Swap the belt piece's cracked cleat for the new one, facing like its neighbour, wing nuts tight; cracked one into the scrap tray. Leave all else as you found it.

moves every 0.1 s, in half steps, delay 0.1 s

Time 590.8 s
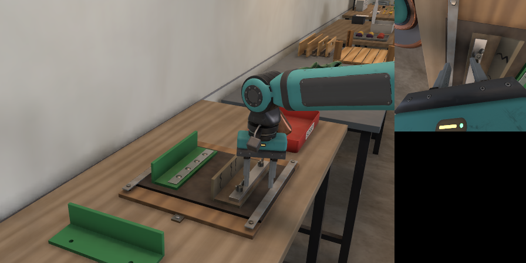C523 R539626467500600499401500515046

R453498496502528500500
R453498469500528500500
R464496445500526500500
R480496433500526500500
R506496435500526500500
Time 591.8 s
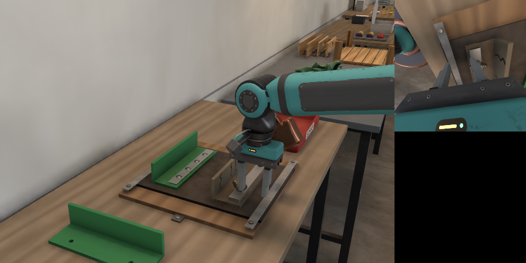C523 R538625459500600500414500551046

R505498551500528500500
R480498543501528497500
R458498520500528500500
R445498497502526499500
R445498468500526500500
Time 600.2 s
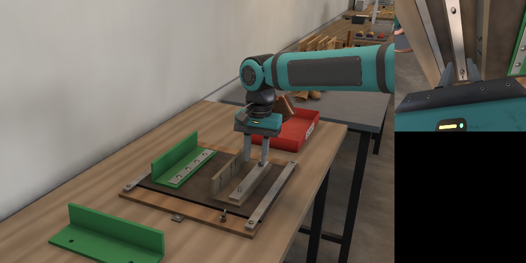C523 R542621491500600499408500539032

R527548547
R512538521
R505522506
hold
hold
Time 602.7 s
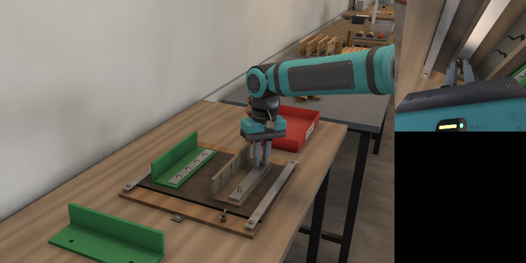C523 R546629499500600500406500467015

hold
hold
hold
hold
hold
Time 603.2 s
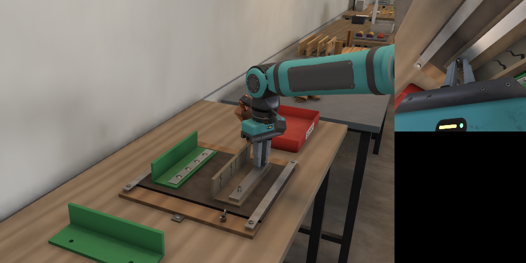C523 R546629499501600500416500446015

R499498497500500500531
hold
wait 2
R503496499
R508488503
R515478503502502501500
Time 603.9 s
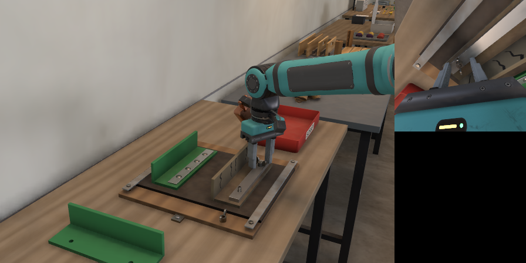C523 R546629499501600500416500446046

R531478489502508501500
R546484477500516500500
R553492479500522500500
R553496496500526500500
R540498522500526500500
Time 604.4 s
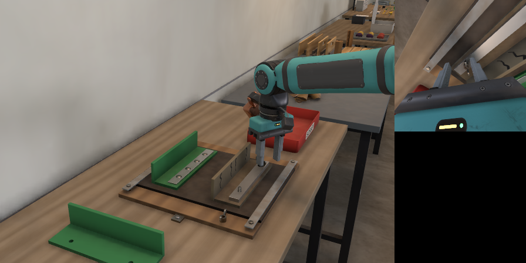C523 R553626497500600500411500454046

R524498541500526500500
R501498551500526500500
R479498550500528500500
R462498533501528498500
R453498508501528498500
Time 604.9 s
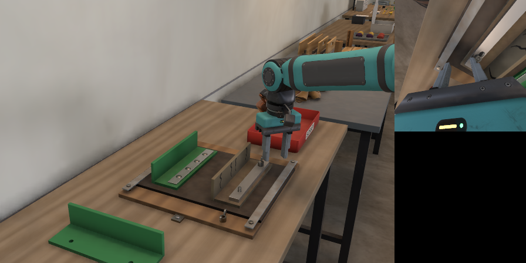C523 R555626505500600500404500471046

R458498473502526501500
R470496449502526500500
R490496432502526502500
R510496429500528500500
R532496442500528500500
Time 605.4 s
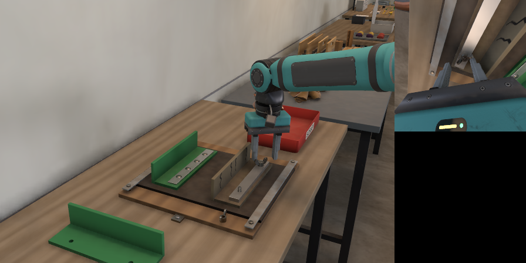C523 R549626499500600500401500489046

R545496464500526500500
R548498498500526500500
R542498525500526500500
R525498545498526500500
R505498554500526500500
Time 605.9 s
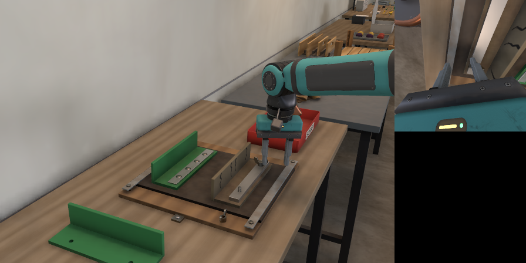C523 R556626495500600500400500505046

R482498548500526500500
R464498531500528500500
R453498497500528500500
R451496471502528500500
R462496445502526500500
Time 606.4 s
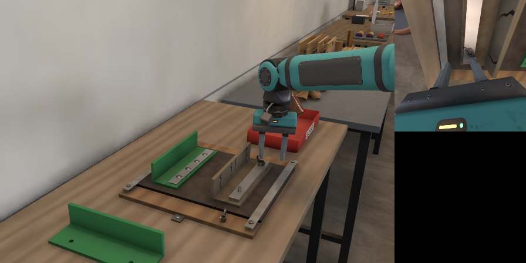C523 R553626503500600499403500524045

R478496431502526499500
R502496434500526500500
R523496447500526500500
R541498474498526501500
R549496502498526501500
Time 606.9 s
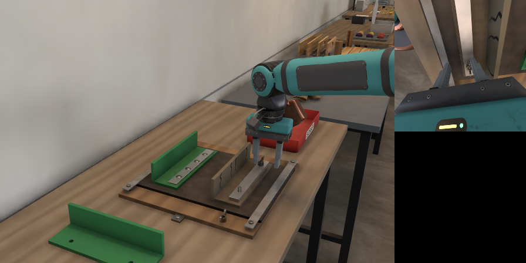C523 R549625492501600500409500541046

R546498529498526501500
R532498546500526500500
R507498552502528499500
R483498544502528499500
R459498521502528499500
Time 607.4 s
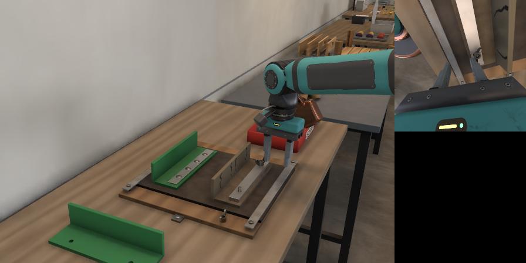C523 R556625496500600500418500557046

R446496498500526500500
R443498472500526500500
R451496450500526500500
R472496438501526501500
R498496439501526501500
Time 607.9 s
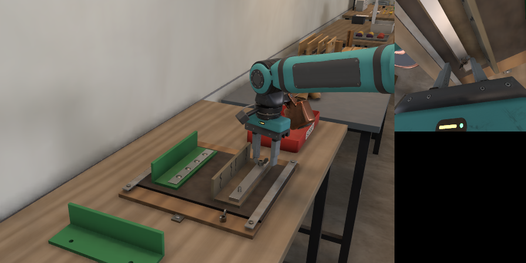C523 R546625495501600500431501573046

R526496456499526501500
R545498478499526502500
R553496503500528500500
R548498525500528500500
R530496542500528500500
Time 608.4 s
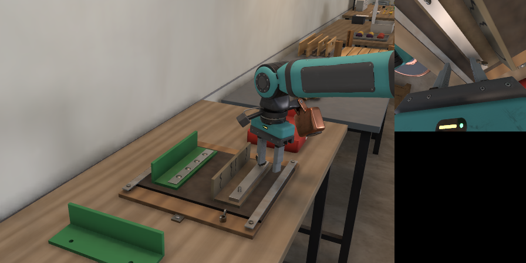C523 R551625490500600500446500584046

R507498549500526500500
R476498539500526500500
R453498525501526498500
R437498501501526498500
R437498486500526500500
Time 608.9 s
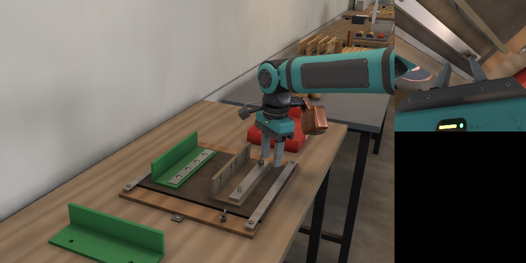C523 R550625497500600500462500593046

R464502495500518500500
R497506516
R513512525
R513514519
hold
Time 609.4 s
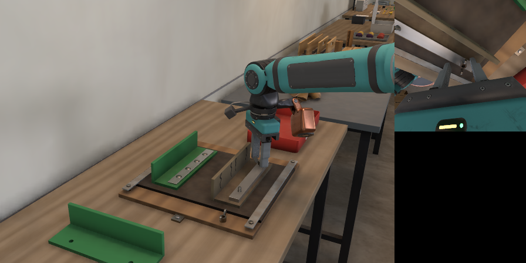C523 R545626499500600500471500596046

hold
hold
hold
R501498498500500500460
R501498498500500500460
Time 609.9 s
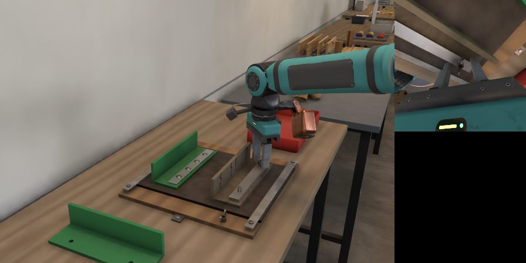C523 R546628499500600500471500596033

R501498498500500500467
hold
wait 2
R501498498500490500500
R501498498500472500500
R501498498500446500500
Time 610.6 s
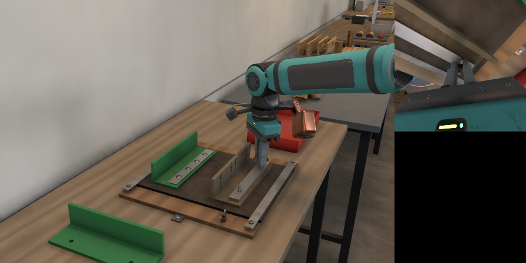C523 R546628499500600500469500595014

R501496498500418500500
R501496498500396500500
R501496498501382503500
R501496498500376503500
R500496500501372501500
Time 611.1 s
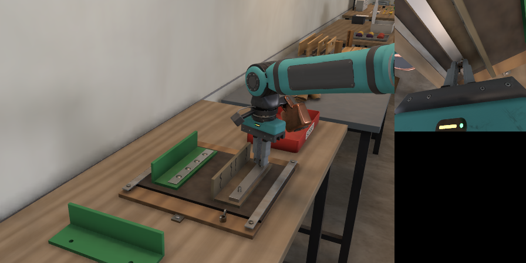C523 R546628499501600500425501566014

R500496500501372502500
R500496500501372502500
R500494500500372502500
R500494500500374502500
R500488500500390500500
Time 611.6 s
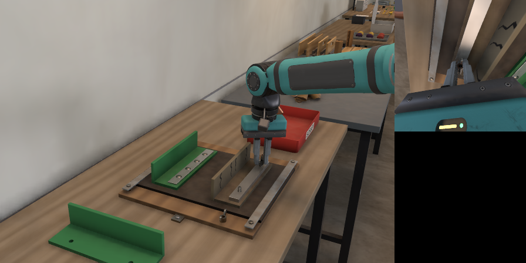C523 R546627499500600500403500476014

R500476500502418501500
R506468514502456501500
R520468541502496501500
R537478567500528500500
R546488587500548500500
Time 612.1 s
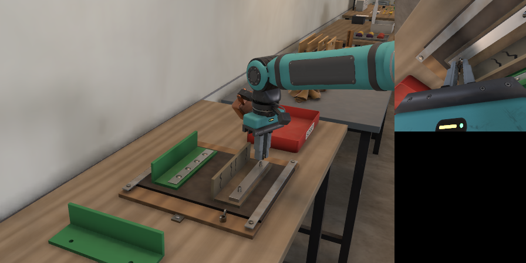C523 R547623503500600500420500440014

R551502590500554500500
R548520586500552500500
R538540566500540500500
R522558540
R511560517503512499500
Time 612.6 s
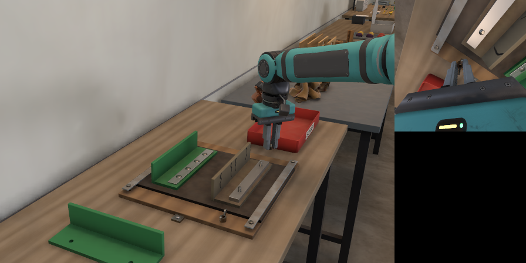C523 R556625518500600499406499467014

R503552503
R503536499
hold
R501506498
hold
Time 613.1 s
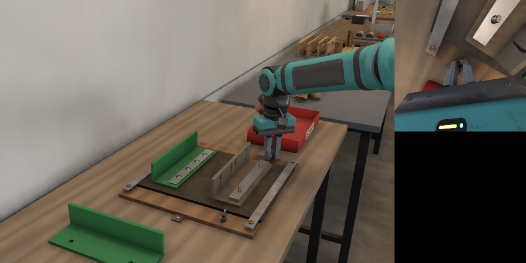C523 R557635521500600500404500472014

hold
R499498496500500500513
hold
hold
R501498498
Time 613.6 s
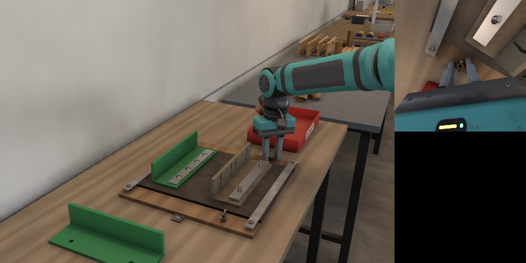C523 R557635520500600500404500472027

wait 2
R501478498500500500515
R499456496
R492430483505508497500
R485420466512518495500
R470436437523536492500
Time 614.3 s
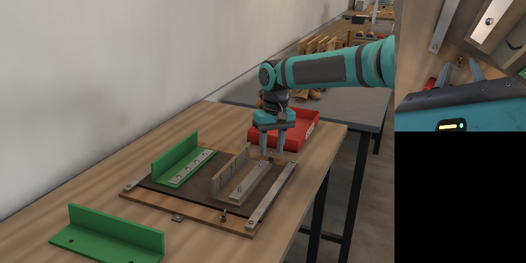C523 R556627519501600502403502475042

R457460413533550490500
R449482396540560491500
R444490389544564492500
R443494388548564496500
R444496390549562499500
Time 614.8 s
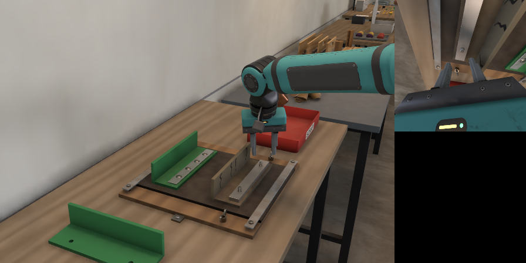C523 R547622502512597523401510511042

R448510400546556502500
R456526412539548504500
R471542440527532503500
R482546465515518502500
R494536486
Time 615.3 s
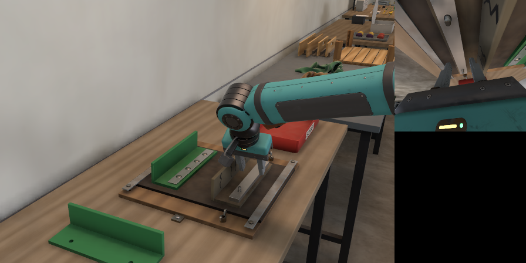C523 R538628484523587543411501545042

hold
hold
R501500499
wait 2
R501498499500500500460
R501498499500500500460
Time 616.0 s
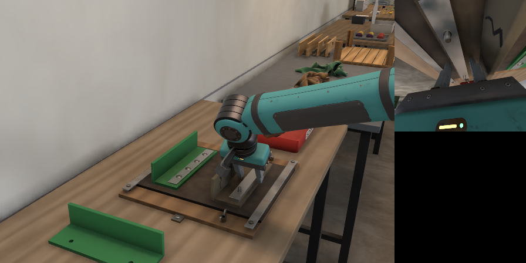C523 R538630484523587544411500546041

R501498499500500500468
hold
R501488499
R501468499
R500440500
R500416500
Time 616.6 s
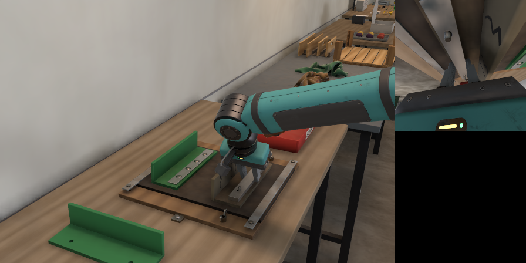C523 R538628484523587544411500546025

R476412511
R440428529
R403454549
R379478560
R385508557
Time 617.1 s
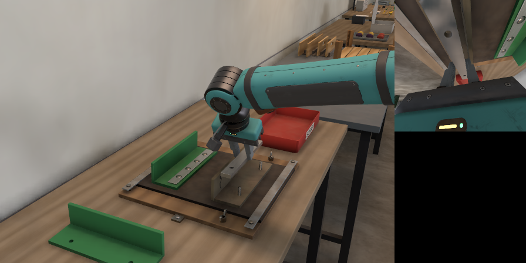C523 R528615489523587543411501546025

R410542545
R442570528
R471584514
R490580505
R499562501
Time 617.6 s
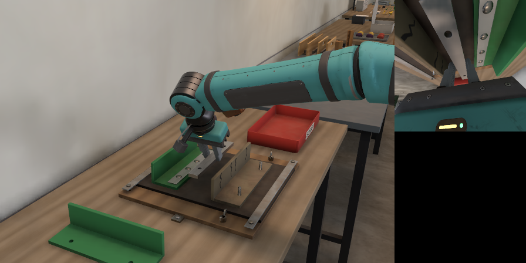C523 R513625496523587543411501546025

R501542499
hold
hold
hold
hold
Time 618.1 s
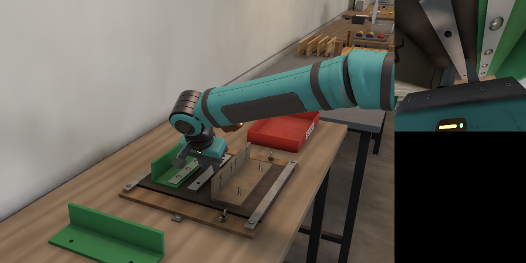C523 R513632496523587544411500546025

R501498499500500500511
hold
hold
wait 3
R503478500
R503454500
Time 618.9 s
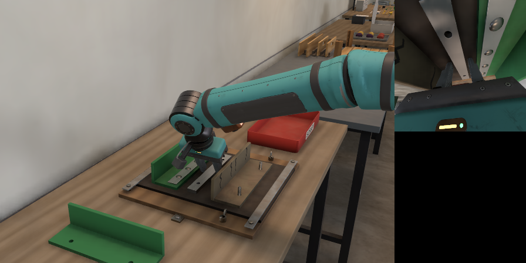C523 R513632496523587544411501546036

R503420500
R510400495
R539412481
R571442467
R581492463
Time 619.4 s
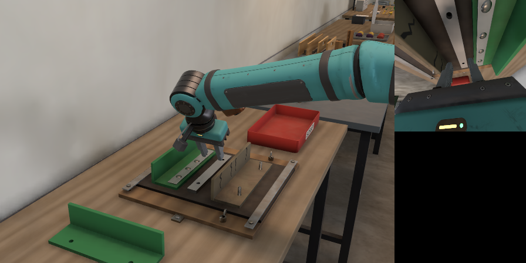C523 R516618495523587544411501546036

R571532467
R544556478
R525560488
R511546497
hold
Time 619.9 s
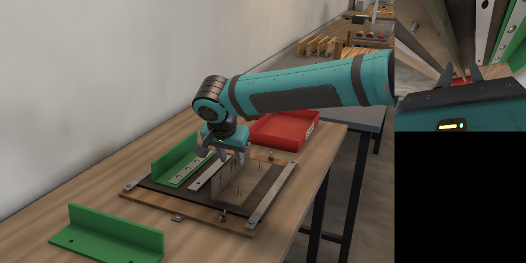C523 R526624490523587544411501546036

hold
hold
hold
R501498499501500501464
hold
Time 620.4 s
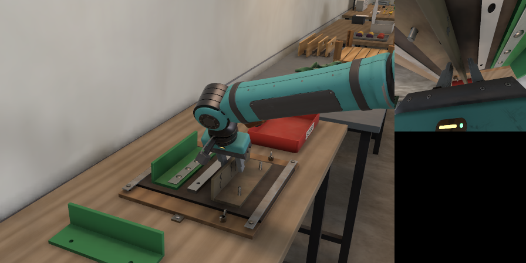C523 R527626490523587544411500546028

hold
hold
R500494500
R500476500
R501456499
R501430499
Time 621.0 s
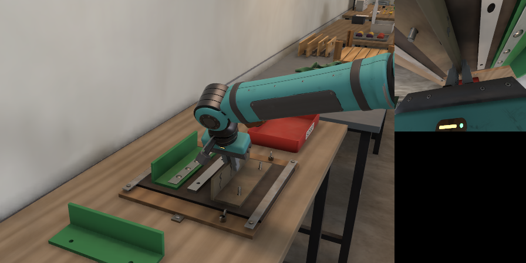C523 R527625490523587544411500546009

R504412501
R515408525
R532418557
R549442591
R561466616
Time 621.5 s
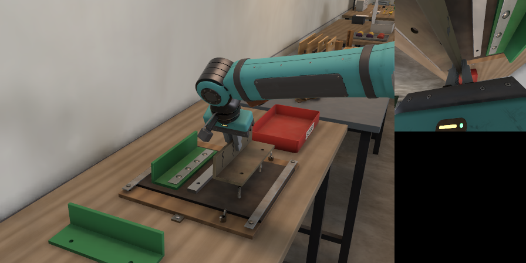C523 R528611493522587544411500546009

R569484629
R572492635
R573496636
R574496637
R574498637501502499500
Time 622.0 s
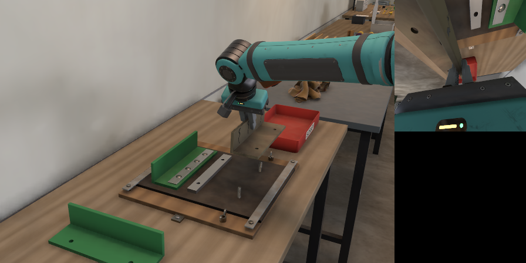C523 R542607521522587543411500546009

R574498637
R573498636
R574496636
R573496637
R573496637
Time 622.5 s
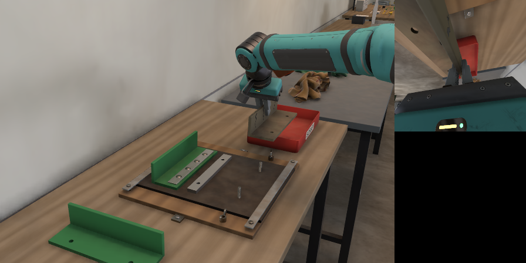C523 R557607548523587543411500546009

R573496637
R573498634
R567510626
R559526611
R542542579
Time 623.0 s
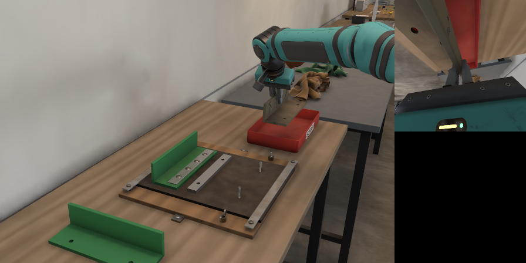C523 R570608575523587543411500546009

R526548546
R511538518
hold
hold
hold
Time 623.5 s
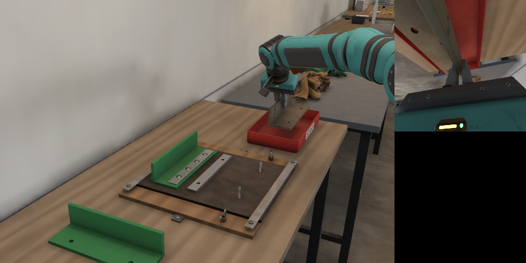C523 R575616584523587544411500546009

hold
R500516497
R500538497
R501558496
R501564496
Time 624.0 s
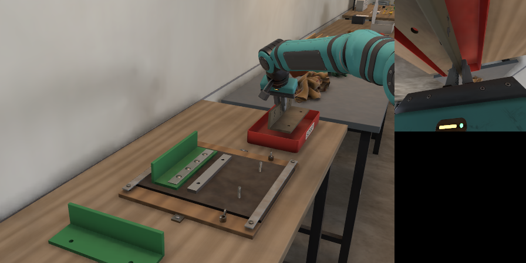C523 R575621584523587544411500546009

R501556496
R500544497
R500526497
hold
hold
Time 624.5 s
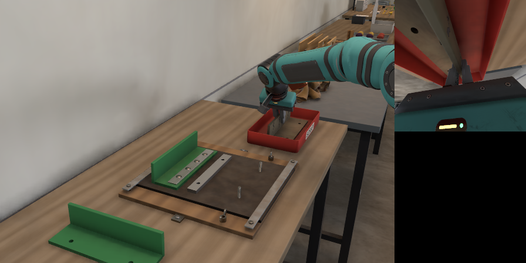C523 R575630584523587544411500546009

hold
hold
R500500497500498500517
hold
hold
hold
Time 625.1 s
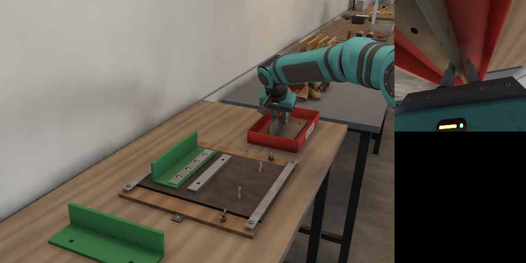C523 R575631583523587544411500546026

hold
hold
R501474499500500500512
R500450497
R497412492
R488392481499496501500
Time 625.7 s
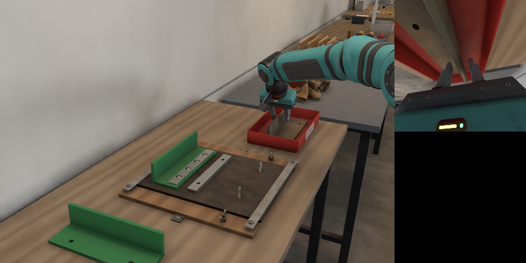C523 R574625583523587544411500546038

R462402446494486500500
R434432412492474500500
R412464381489466500500
R400484369487462501500
R398492364488460502500
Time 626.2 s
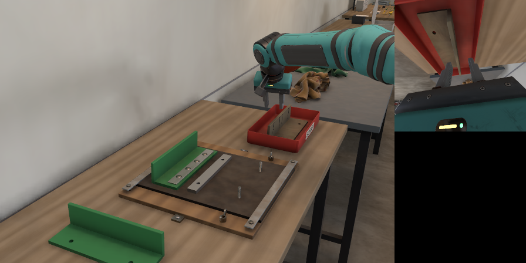C523 R562612567516589542405502531038

R397498362490458503500
R396500360489458502500
R396500361490458503500
R396498361491458504500
R395498361493456503500
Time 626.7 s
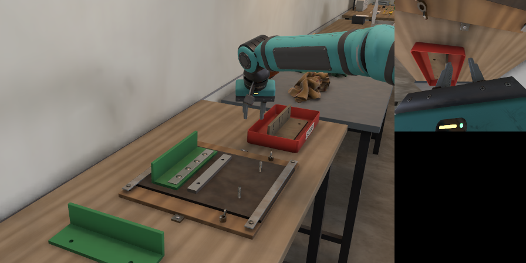C523 R542612541503592539400503503038

R395500360493456504500
R394498360495456505500
R395500361495458505500
R395498361497458506500
R396498362498458506500
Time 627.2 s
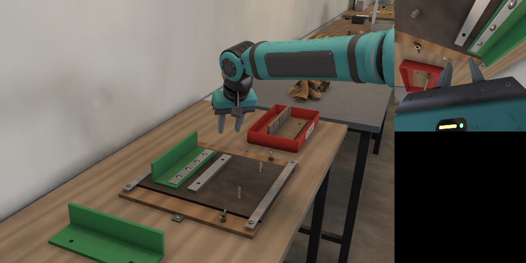C523 R521612514491593535404500474038

R396498362498456506500
R396498362500456506500
R394498360501456506500
R395498361503458509500
R396500360502458507500
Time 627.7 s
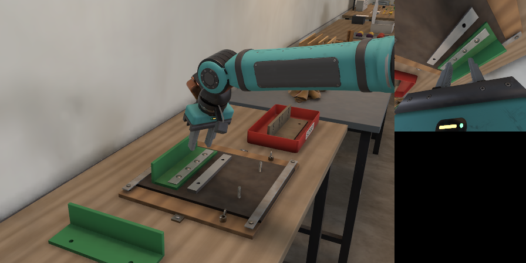C523 R500612487478592531415498447038

R395498360504458507500
R394496361506458508500
R395496361507458509500
R395496362506458510500
R395498360508458511500
